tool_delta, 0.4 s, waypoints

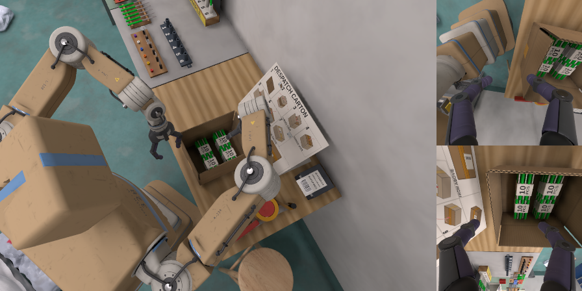R 132 897 397, -9 98 19, -90 0 -43, 104, tips 0 -61 146, 0 60 147. L -149 891 311, 11 96 -26, 79 8 61, 60, tips 0 39 146, 0 -38 146. Base. Camera 1133, 4 94 35, 100 -4 0

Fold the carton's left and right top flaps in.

R499500500500500500501t500500500i500500500 L501500500500500500501t500500500i500499500 B500495510
